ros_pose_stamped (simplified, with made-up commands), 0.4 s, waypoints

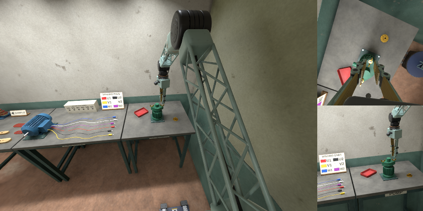R 943 64 226, 0 0 -100, -97 -26 0, 30. Camera 67 200 803, 81 -9 -58, -11 -99 0
pose: {position: {x: 0.9432, y: 0.0639, z: 0.2260}, orientation: {x: 0.793, y: -0.609, z: 0.000, w: 0.002}}
gripper: {position: 0.0300}

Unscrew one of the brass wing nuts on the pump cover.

pose: {position: {x: 0.9401, y: 0.0665, z: 0.1870}, orientation: {x: 0.790, y: -0.613, z: 0.000, w: 0.002}}
gripper: {position: 0.0302}
